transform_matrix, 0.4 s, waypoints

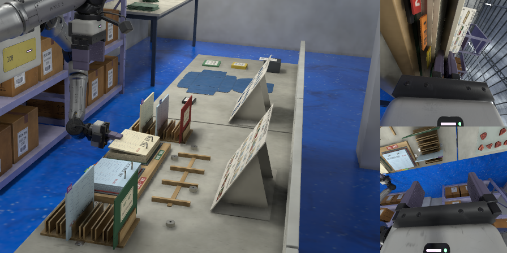R 420 -280 540, 0 0 -100, 0 -100 0, 94. L 276 406 71, 100 0 -10, 10 0 100, 6. Base. Camera 920 -1575 862, -17 93 -33, 98 20 6
right matrix: 1.000 0.000 0.000 0.420 0.000 -1.000 0.000 -0.280 0.000 0.000 -1.000 0.540; gripper: 0.094
left matrix: -0.003 0.099 0.995 0.276 1.000 0.003 0.003 0.406 -0.003 0.995 -0.099 0.071; gripper: 0.006
base: 0.000 0.000 0.000

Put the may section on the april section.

left matrix: -0.003 0.098 0.995 0.274 1.000 0.006 0.003 0.406 -0.006 0.995 -0.098 0.071; gripper: 0.021
